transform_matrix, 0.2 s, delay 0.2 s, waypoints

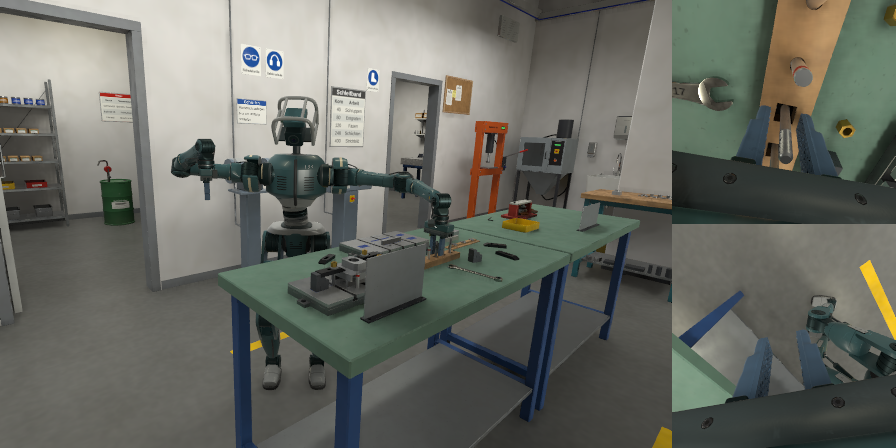R 318 -362 223, 0 0 -100, -97 -24 0, 26. L 488 588 46, 0 0 -100, -79 -61 0, 28. Base. Camera 1966 80 502, -97 6 -23, 6 100 3
right matrix: 0.242 -0.970 -0.004 0.318 -0.970 -0.242 0.003 -0.362 -0.004 0.003 -1.000 0.223; gripper: 0.026
left matrix: 0.609 -0.793 0.003 0.488 -0.793 -0.609 -0.004 0.588 0.005 0.000 -1.000 0.046; gripper: 0.028
base: 0.000 0.000 0.000

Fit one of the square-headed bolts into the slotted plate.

right matrix: 0.234 -0.972 -0.008 0.318 -0.972 -0.234 0.002 -0.362 -0.004 0.008 -1.000 0.223
left matrix: 0.608 -0.794 0.003 0.488 -0.794 -0.608 -0.004 0.587 0.005 0.000 -1.000 0.047; gripper: 0.000
